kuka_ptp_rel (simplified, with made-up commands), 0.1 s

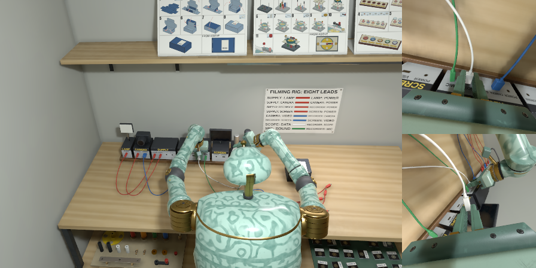R joints 84 9 -43 66 105 -78 78, 687 50 170, 23 83 -50, 16 48 86, 10. L joints 89 21 -46 53 89 -119 58, 723 257 64, 21 -1 -98, 2 100 0, 16. Torso joints 186. Base. Camera -772 37 1262, 82 11 -57, 10 -99 -4

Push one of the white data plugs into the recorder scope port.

R: GRIP(0.0)
L: GRIP(0.0)
